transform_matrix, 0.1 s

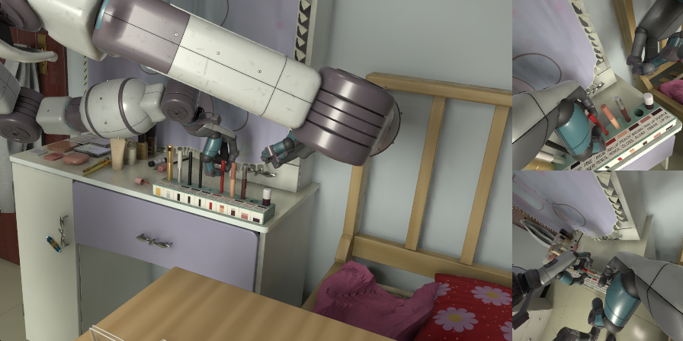R 603 -307 169, -65 64 -42, 75 44 -50, 15, tips 24 33 134, 26 83 135, 9 54 92. L 640 -169 87, 7 -8 -99, -100 0 -7, 9, tips 24 -38 133, 26 -79 135, 8 -54 93. Base. Camera -440 -879 551, 82 46 -33, 51 -86 8
right matrix: 0.138 0.748 -0.649 0.603 0.635 0.436 0.637 -0.307 0.760 -0.501 -0.415 0.169; gripper: 0.015; thumb: 0.024 0.033 0.134; index: 0.026 0.083 0.135; middle: 0.009 0.054 0.092
left matrix: -0.010 -0.998 0.069 0.640 -0.997 0.004 -0.081 -0.169 0.081 -0.070 -0.994 0.087; gripper: 0.009; thumb: 0.024 -0.038 0.133; index: 0.026 -0.079 0.135; middle: 0.008 -0.054 0.093
base: 0.000 0.000 0.000

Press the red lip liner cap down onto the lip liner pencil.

right matrix: 0.138 0.748 -0.649 0.603 0.635 0.436 0.638 -0.308 0.760 -0.501 -0.415 0.169
left matrix: -0.010 -0.998 0.068 0.639 -1.000 0.009 -0.011 -0.169 0.011 -0.068 -0.998 0.100; thumb: 0.024 -0.037 0.133; index: 0.026 -0.080 0.135; middle: 0.008 -0.055 0.093
